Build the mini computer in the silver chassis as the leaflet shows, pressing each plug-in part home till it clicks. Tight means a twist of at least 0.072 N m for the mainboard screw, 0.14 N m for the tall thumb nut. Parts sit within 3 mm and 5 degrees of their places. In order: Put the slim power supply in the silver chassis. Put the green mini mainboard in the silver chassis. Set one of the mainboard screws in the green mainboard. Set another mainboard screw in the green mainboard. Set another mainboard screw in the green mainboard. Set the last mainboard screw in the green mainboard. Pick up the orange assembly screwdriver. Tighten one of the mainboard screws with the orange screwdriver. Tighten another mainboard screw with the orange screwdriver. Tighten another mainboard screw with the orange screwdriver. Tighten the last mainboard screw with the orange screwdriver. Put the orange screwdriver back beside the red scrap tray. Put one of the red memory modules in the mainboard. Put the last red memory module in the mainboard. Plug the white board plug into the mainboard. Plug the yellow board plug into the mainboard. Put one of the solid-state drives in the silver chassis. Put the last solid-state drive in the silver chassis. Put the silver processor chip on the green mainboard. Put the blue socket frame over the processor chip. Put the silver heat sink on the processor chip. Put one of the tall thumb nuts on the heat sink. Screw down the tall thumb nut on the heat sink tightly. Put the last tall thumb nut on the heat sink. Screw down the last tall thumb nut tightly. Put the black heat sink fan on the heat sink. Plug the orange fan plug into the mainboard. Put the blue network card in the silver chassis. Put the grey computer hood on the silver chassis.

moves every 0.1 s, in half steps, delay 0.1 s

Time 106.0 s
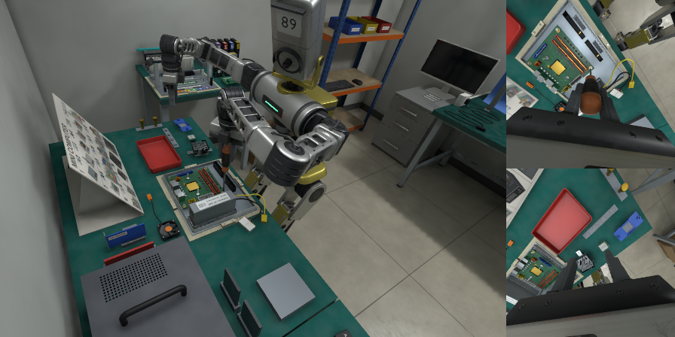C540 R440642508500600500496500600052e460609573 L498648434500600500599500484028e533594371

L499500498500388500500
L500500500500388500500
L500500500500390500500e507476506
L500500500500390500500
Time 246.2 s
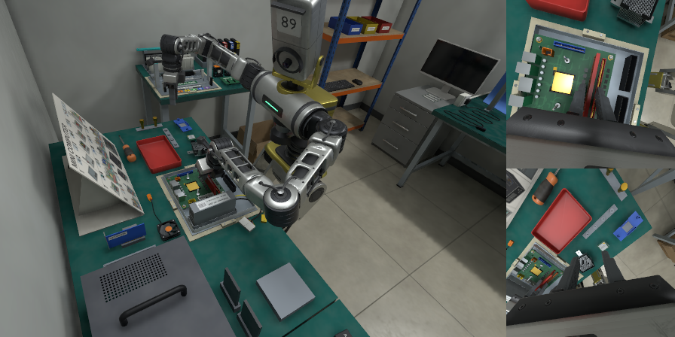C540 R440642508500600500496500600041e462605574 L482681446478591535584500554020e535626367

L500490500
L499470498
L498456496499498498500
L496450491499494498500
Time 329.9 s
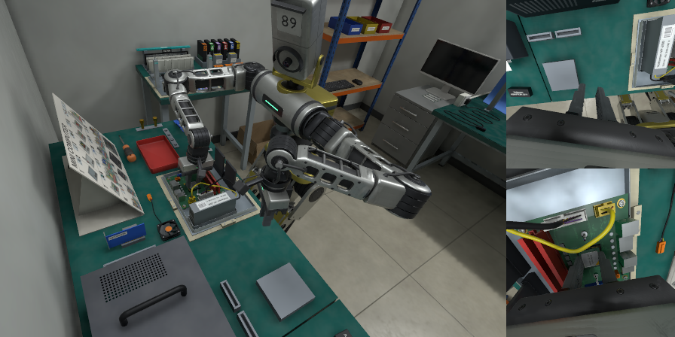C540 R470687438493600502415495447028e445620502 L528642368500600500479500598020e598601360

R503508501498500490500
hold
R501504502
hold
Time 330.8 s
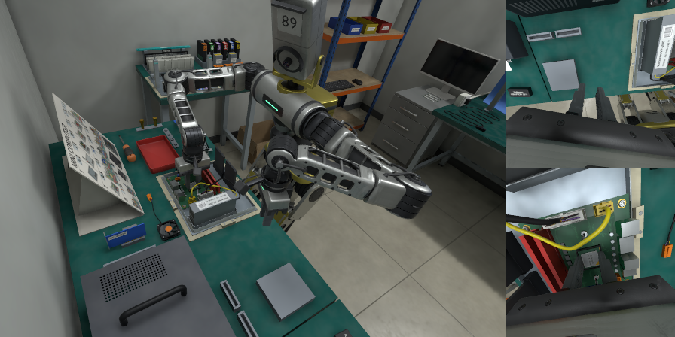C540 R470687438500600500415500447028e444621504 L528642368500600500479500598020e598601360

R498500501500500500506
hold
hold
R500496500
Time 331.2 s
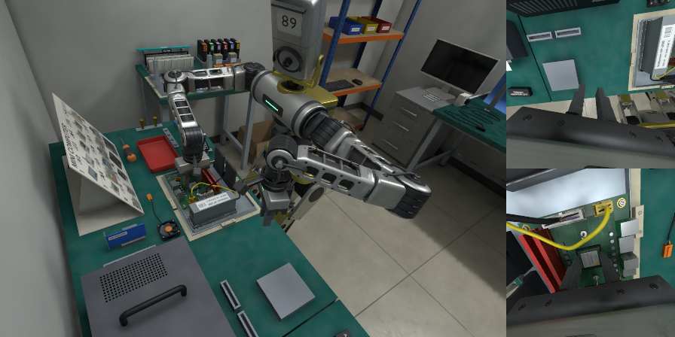C540 R469687438500600500415500447034e444621504 L528642368500600500479500598020e598601360

R500476500
R499452503
R496432517
R492426536500498500530
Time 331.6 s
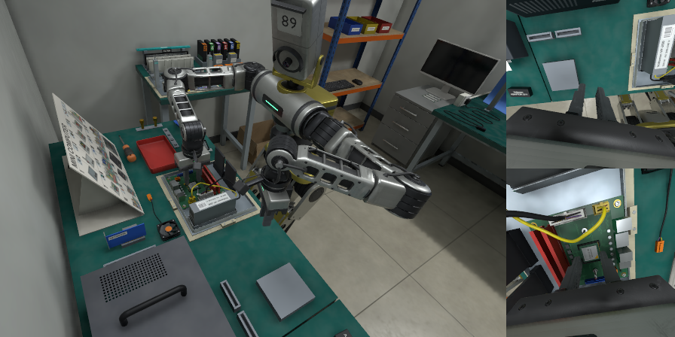C540 R469678439499600500415500447034e443616506 L528642368500600500479500598020e598601360

R483454566
R476488591502498499500
R474506601502498499500
R473512603500498500500
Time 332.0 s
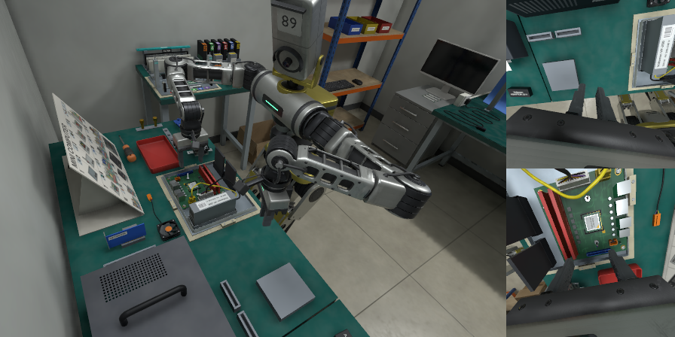C540 R464672457500600500416500445064e441613525 L528642368500600500479500598020e598601360

R472512601500498500500
R472512601502498499500
R474512602502498499500
R474512602500496500500
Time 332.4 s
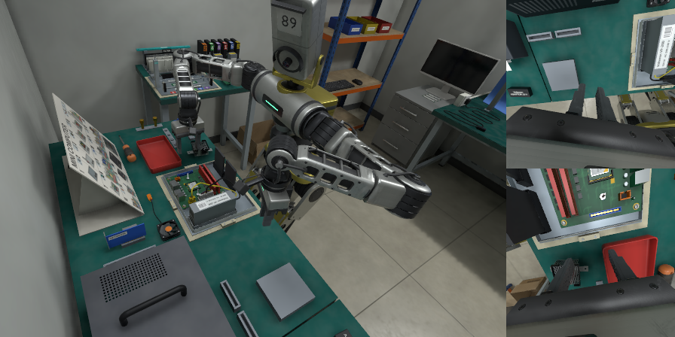C540 R458675479500600500417500444064e446614550 L528642368500600500479500598020e598601360

R472510601
R472510601502498499500
R472510601
R472510601501498502500
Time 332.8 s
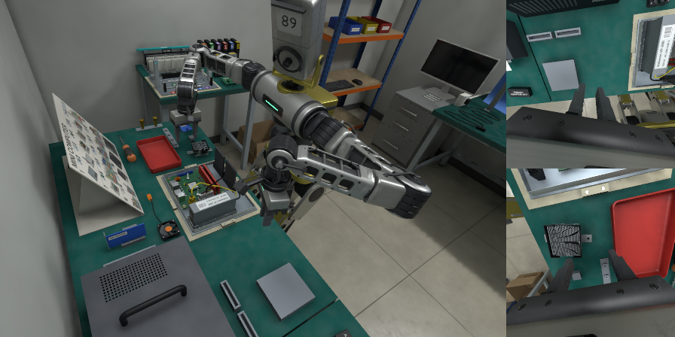C540 R452677501500600500418500443064e460614573 L528642368500600500479500598020e598601360

R472510601501498502500
R474510602502498499500
R473510603502498499500
R471510600500498500500e574494545
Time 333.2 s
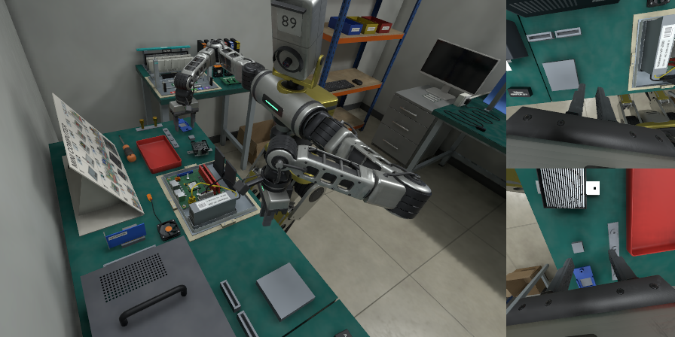C540 R446679524500600500419500441064e478612588 L528642368500600500479500598020e598601360

R473510594500498500500e565498535
R476510586500496500500e555498526
R482508564e538498516
R490504542e521500508
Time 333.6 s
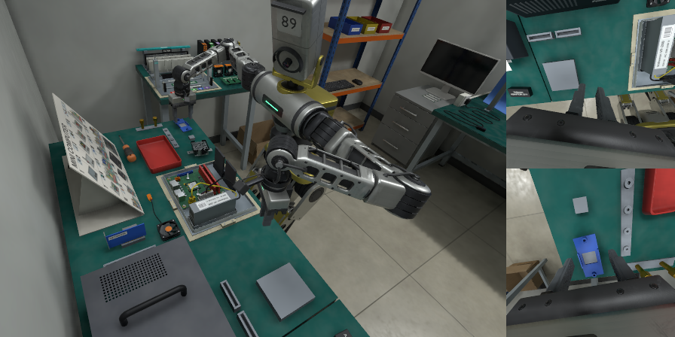C540 R441681542500600500420500440064e490612593 L528642368500600500479500598020e598601360

R495502519
hold
R500500500
hold
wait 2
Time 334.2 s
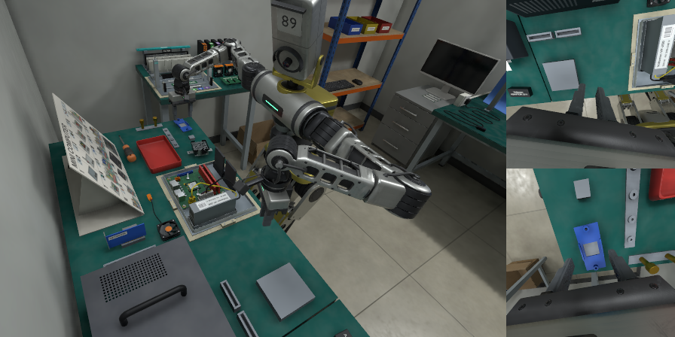C540 R440682544500600500420500440064e491612594 L528642368500600500479500598020e598601360

hold
R499524498
R498546494
R498548496
R500536500
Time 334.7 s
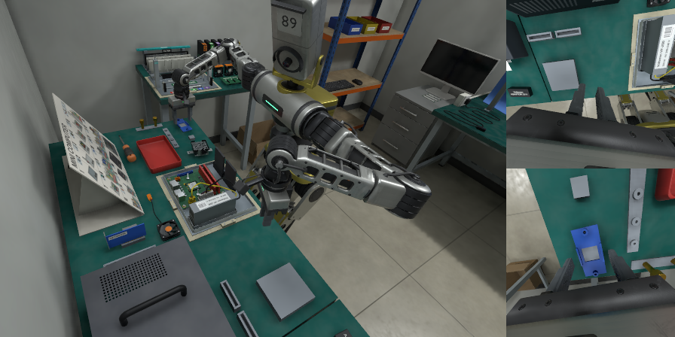C540 R440689544500600500420500440064e488612593 L528642368500600500479500598020e598601360

R500518500
R500506500
hold
hold
R500500500500500500493
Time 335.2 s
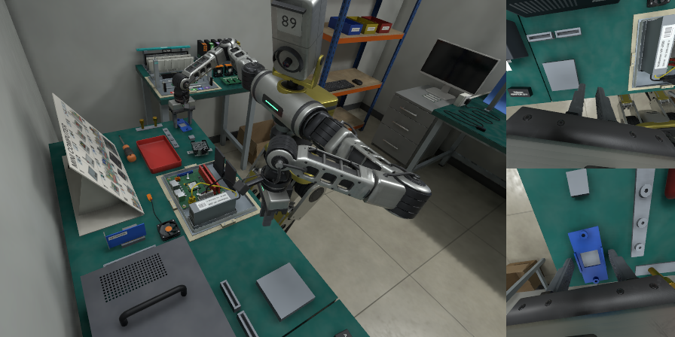C540 R440691544500600500420500440064e487612592 L528642368500600500479500598020e598601360

hold
R500500500500500500493
hold
R500500500500500500493
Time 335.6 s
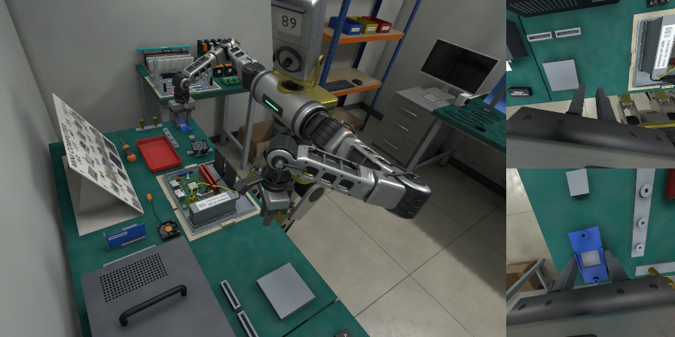C540 R440692544500600500420500440050e487612592 L528642368500600500479500598020e598601360

hold
hold
hold
R499480498500500500493
R500460496500500500504
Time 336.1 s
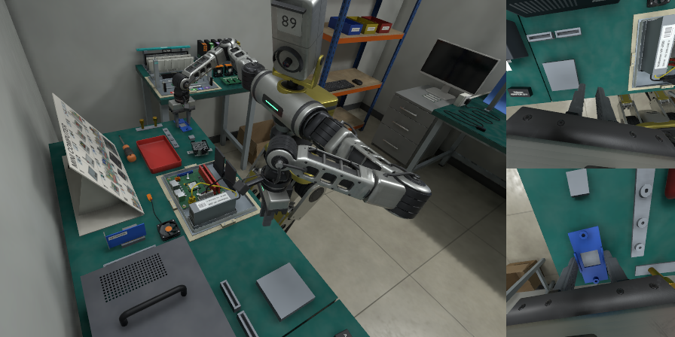C540 R440691544500600500420500440047e488612593 L528642368500600500479500598020e598601360

R505452487
R509458475
R509470461501502497500
R511480450
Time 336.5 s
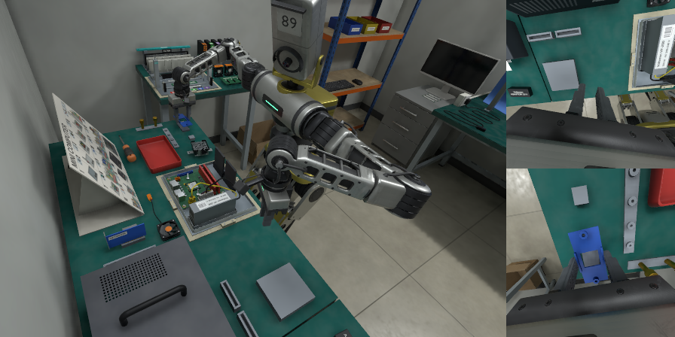C540 R441682540500600500420500440047e487612592 L528642368500600500479500598020e598601360

R515486435500502500500
R522488419
R525488406500502500500
R525486400
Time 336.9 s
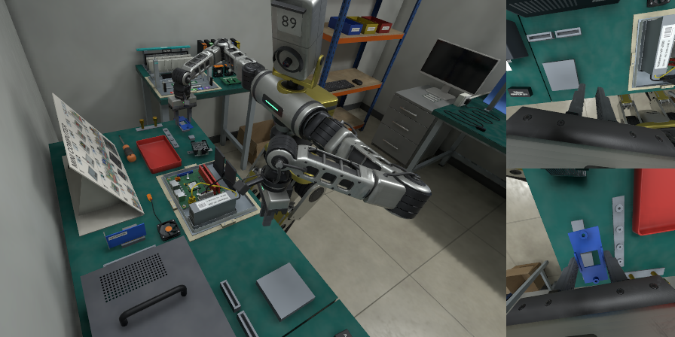C540 R445678524500600501419500441047e475613586 L528642368500600500479500598020e598601360

R526486398500502500500
R526486398e419500428 Le500500500
R526486399499504498500e421494418
R525486400
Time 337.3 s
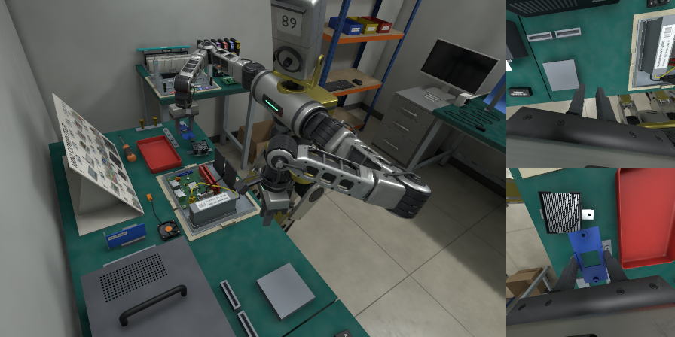C540 R451675502500600501418501442047e458613570 L528642368500600500479500598020e598601360

R526486399
R526486398498502501500
R526486399500504500500
R526486398
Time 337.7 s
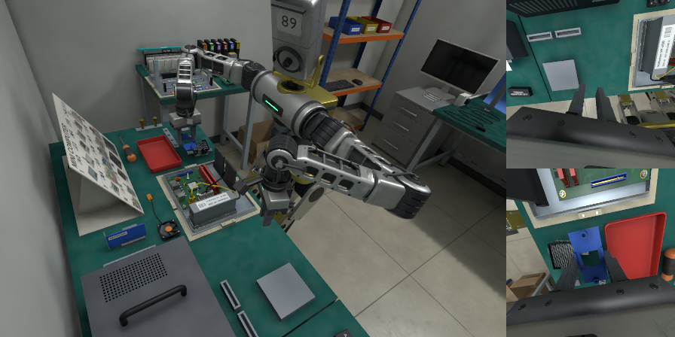C540 R457672480500600501417501444047e445613548 L528642368500600500479500598020e598601360

R526486398498502501500e470492391
R526486399498502501500e484488392
R525486400
R523494403500502500500
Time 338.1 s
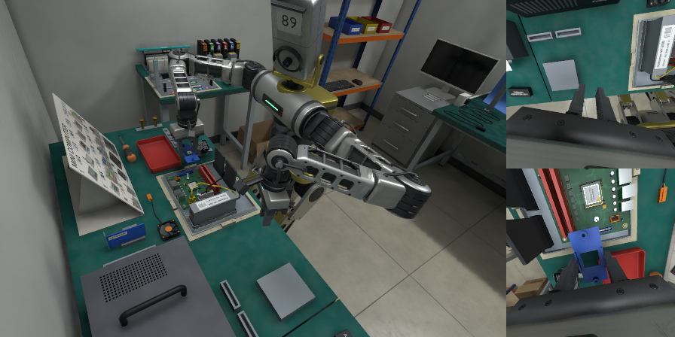C540 R463669458501600501416501446047e441611523 L528642368500600500479500598020e598601360

R521520421
R514548446
R506552473
R501540491
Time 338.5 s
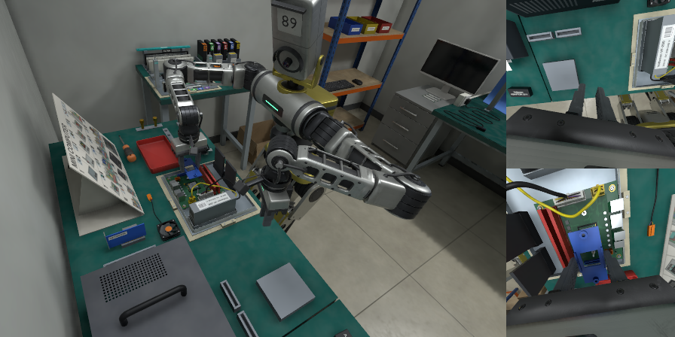C540 R466675443501600501416501446047e442615510 L528642368500600500479500598020e598601360

R500522500
hold
hold
R501500502500502500500
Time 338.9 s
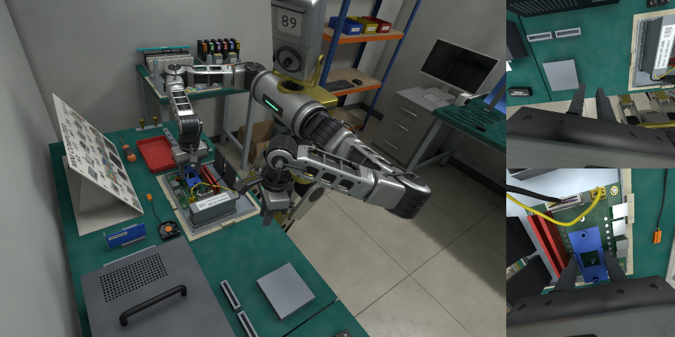C540 R466679442500600501416501446047e443617510 L528642368500600500479500598020e598601360

hold
R500500500
hold
hold
R507502491
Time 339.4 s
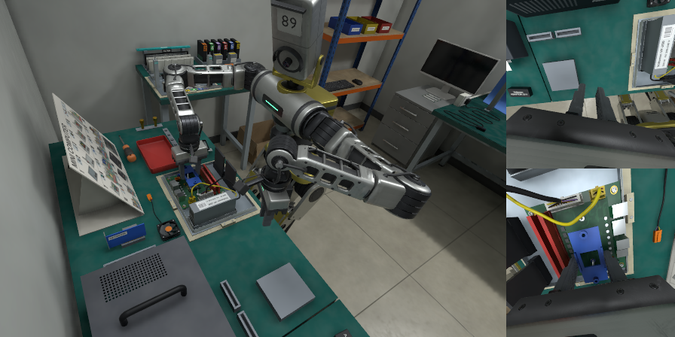C540 R467679443500600501415501447047e442617510 L528642368500600500479500598020e598601360

R513502479
R514502477498498501500
R512502482
R507502491
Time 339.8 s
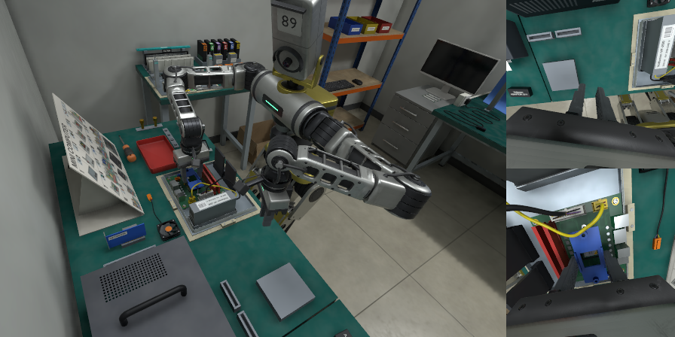C540 R469680438500600500416500446047e444617505 L528642368500600500479500598020e598601360

hold
hold
hold
R500508500
R500514500
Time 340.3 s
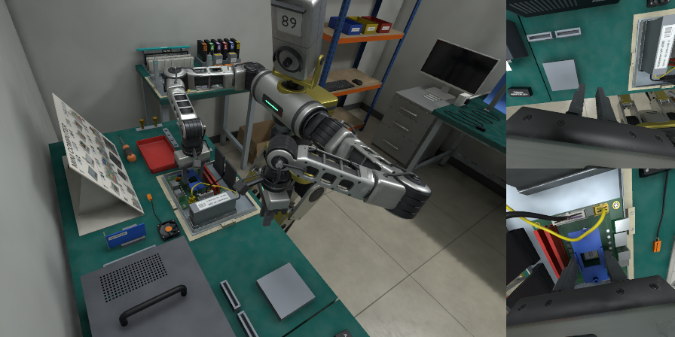C540 R470680438500600500416500446047e444618505 L528642368500600500479500598020e598601360

R500510500
hold
hold
R500508500
R500516500
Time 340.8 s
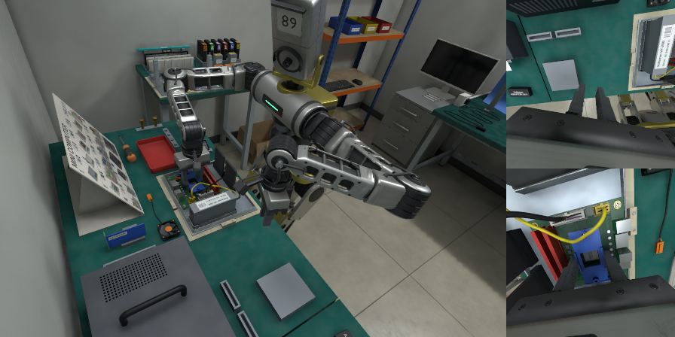C540 R469682438500600500416500446047e444619505 L528642368500600500479500598020e598601360

R500520500
R500518500
R500516500
R500512500
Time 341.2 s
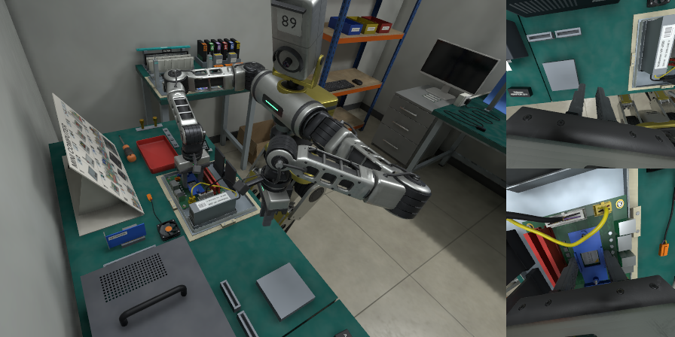C540 R469686438500600500416500446047e444621505 L528642368500600500479500598020e598601360

R500506500
R500502500
hold
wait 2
R500500500500500500510
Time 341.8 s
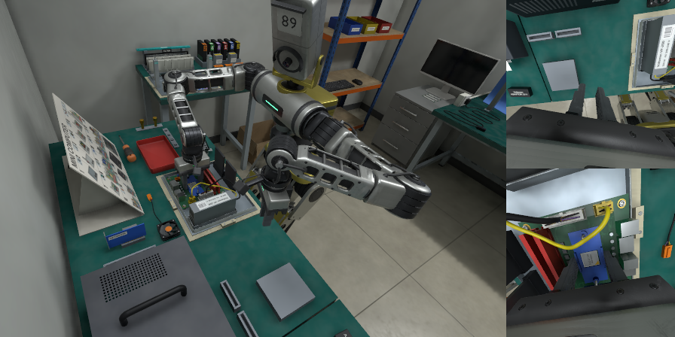C540 R469687438500600500416500446047e444621505 L528642368500600500479500598020e598601360

R500500500500500500509
hold
hold
R500496500
R500478500
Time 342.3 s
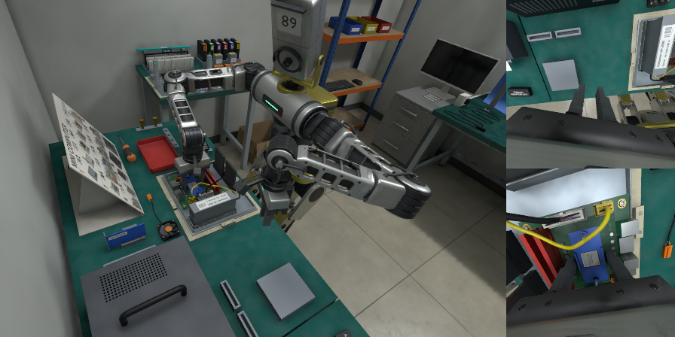C540 R470687438500600500416500446057e444621505 L528642368500600500479500598020e598601360

R498456501
R499434507
R499424518503502501528
R500444550511506504500
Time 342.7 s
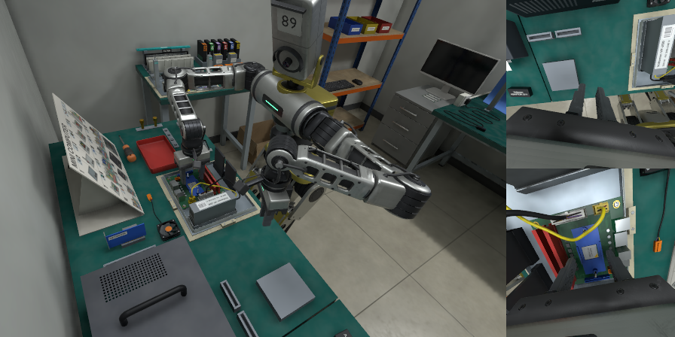C540 R469676439500600500416500446059e443615506 L528642368500600500479500598020e598601360

R497474584516508506500
R497496599517508508500e491482556
R496508602517510510500e494486557
R497512604519510509500
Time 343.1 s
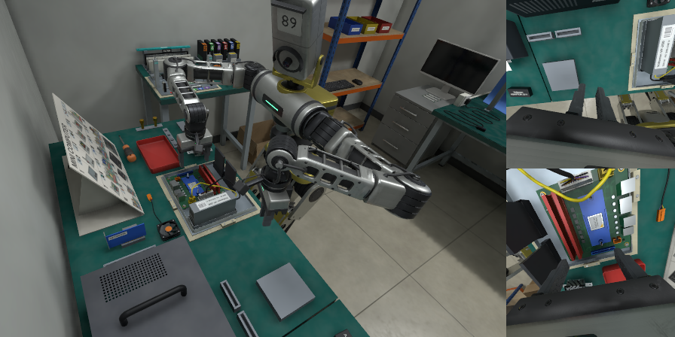C540 R469671457495599511413501451084e441610518 L528642368500600500479500598020e598600360

R497510604518508507500
R496508602518508507500
R496510602519510509500
R497508595517510508500
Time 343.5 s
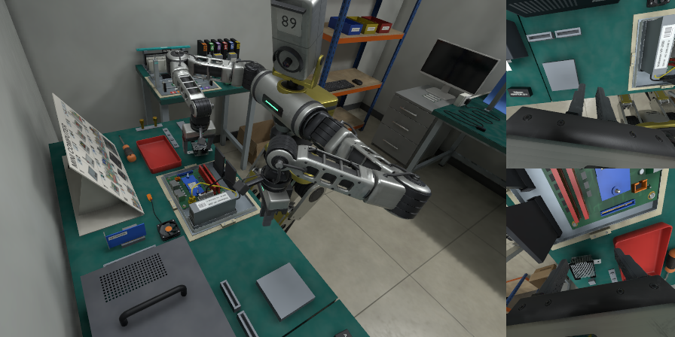C540 R468673479490596524409501458084e442610531 L528642368500600500479500598020e598601360

R499506583514508507500
R498506562511506506500
R500504539508504503500
R499502518
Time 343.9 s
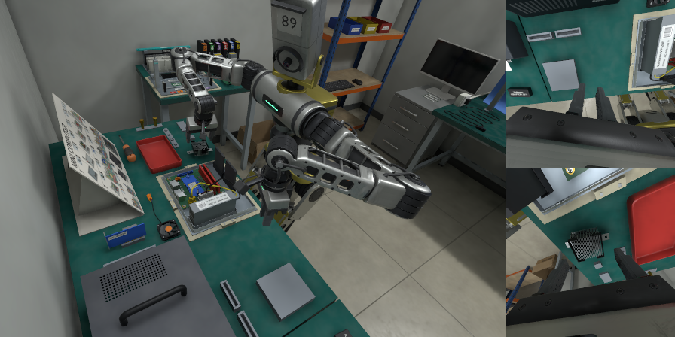C540 R467675495486593534407500463084e443611541 L528642368500600500479500598020e598601360

hold
R500500500
hold
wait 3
R501516497
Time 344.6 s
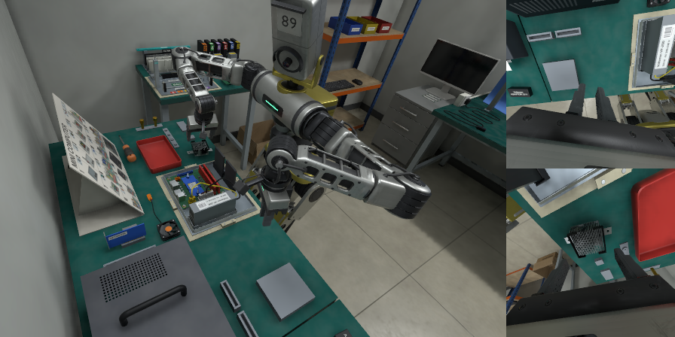C540 R467675497486593535407500463084e443611541 L528642368500600500479500598020e598601360

R501532497
R502544499e499516487
R502546499
R500538500
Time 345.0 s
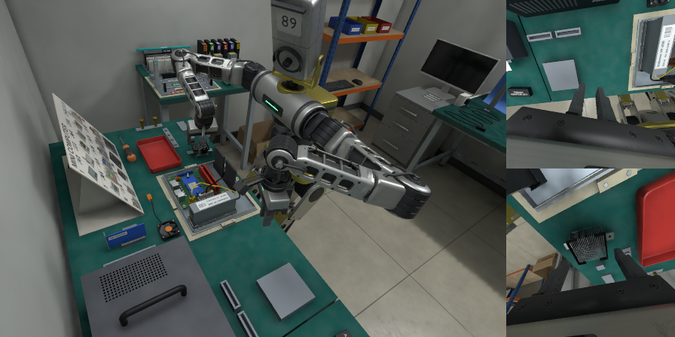C540 R468682496486593535407500463084e443615539 L528642368500600500479500598020e598601360

R500526500
R500512500
hold
hold
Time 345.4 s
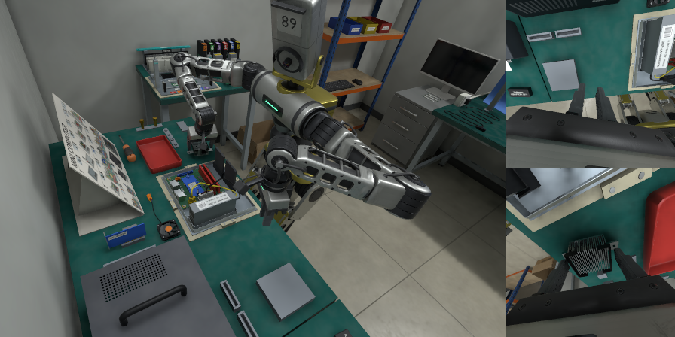C540 R468687496486593535407500463084e443617539 L528642368500600500479500598020e598601360

R500500500500500500492
hold
R500500500500500500492
hold
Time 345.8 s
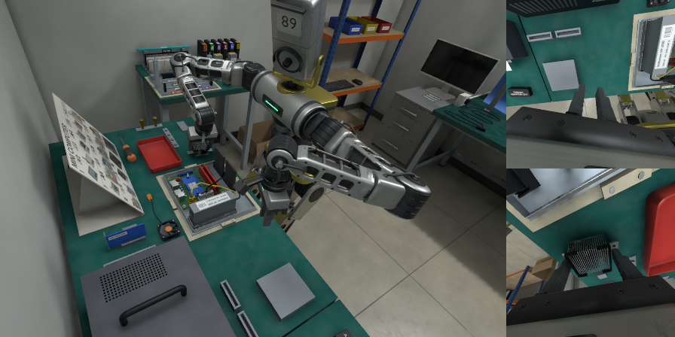C540 R468687496486593535407500463068e443617539 L528642368500600500479500598020e598601360

R500500500500500500492
hold
hold
hold
R499482498500500500492
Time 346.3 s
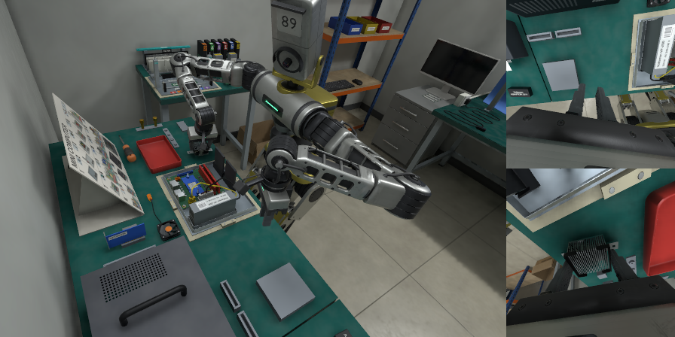C540 R468687496486593535407500463065e443617539 L528642368500600500479500598020e598601360

R499462498500502500500
R501450493500506500500
R500450485502512499500
R499460468500524500500
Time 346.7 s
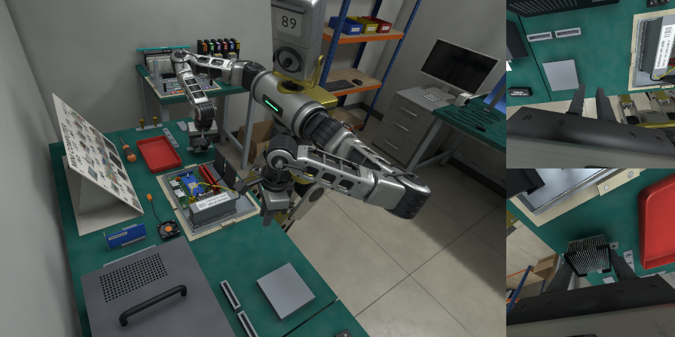C540 R468679495488593535406500466065e443612539 L528642368500600500479500598020e598601360

R498470451501536502500
R499474433501548502500
R501474421500558500500
R501472417500562500500e496488441
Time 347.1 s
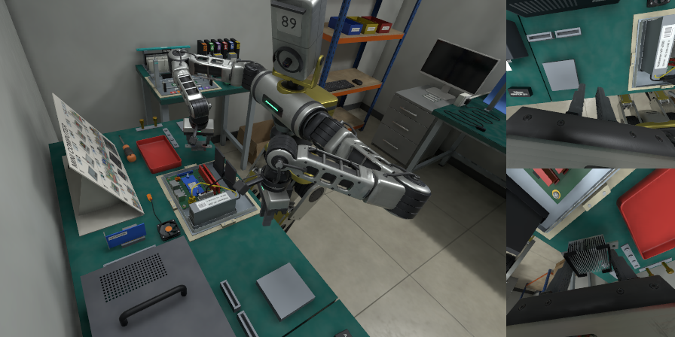C540 R467672483499593538400500496065e441611527 L528642368500600500479500598020e598601360

R499472418500564500500e501484441
R499472416500564500500
R500472413500562500500
R500472413501562502500
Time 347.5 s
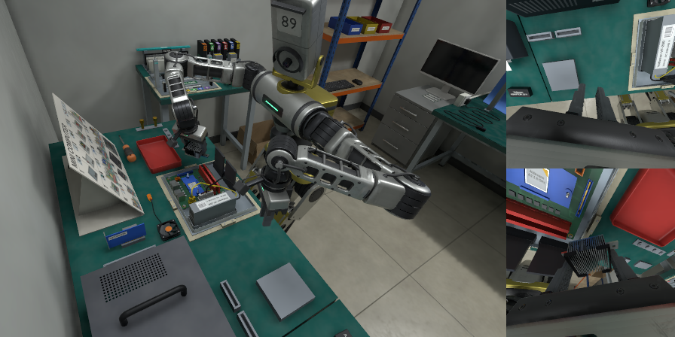C540 R468666465517592534410500543065e442608514 L528642368500600500479500598020e598601360

R499474416501562502500
R498486418498560501500
R498504425498554501500
R499534452500534500500
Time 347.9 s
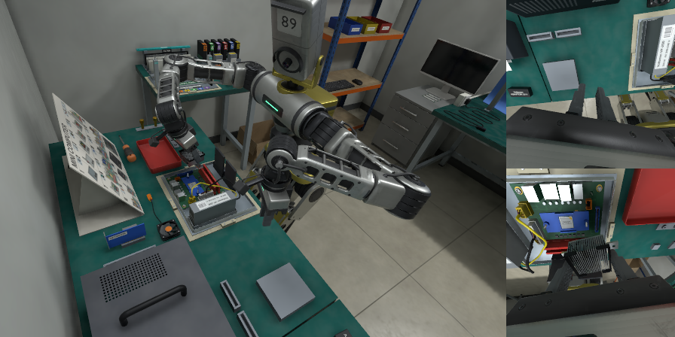C540 R467662447530593524438500579065e444608504 L528642368500600500479500598020e598601360

R501558482
R499558498500502500500
R498540501
R500518500
